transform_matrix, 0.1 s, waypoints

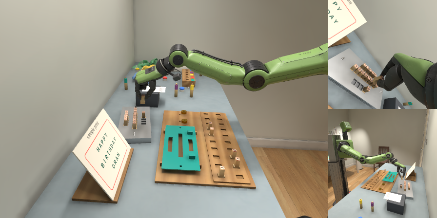R 725 -498 132, 4 -35 -94, 96 -24 13, 2, tips 16 34 124, 16 57 126, 7 45 63, -11 43 56. Base. Camera 929 347 482, -30 -86 -42, -95 32 3
matrix: 0.268 0.962 0.040 0.725 0.906 -0.238 -0.349 -0.498 -0.326 0.130 -0.936 0.132; gripper: 0.002; thumb: 0.016 0.034 0.124; index: 0.016 0.057 0.126; middle: 0.007 0.045 0.063; ring: -0.011 0.043 0.056
base: 0.000 0.000 0.000

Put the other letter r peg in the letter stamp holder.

matrix: 0.267 0.963 0.039 0.722 0.907 -0.237 -0.348 -0.503 -0.326 0.128 -0.937 0.080; gripper: 0.000; thumb: 0.017 0.048 0.119; index: 0.018 0.043 0.120; middle: 0.007 0.044 0.064; ring: -0.010 0.042 0.056
